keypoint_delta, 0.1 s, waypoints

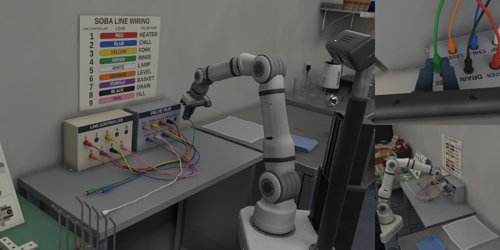R 43 542 1747, -26 91 31, -76 0 -65, 12. Base. Camera 681, 3 32 95, 100 -9 0

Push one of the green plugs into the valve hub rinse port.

R499517511477500485500499497 B500500500
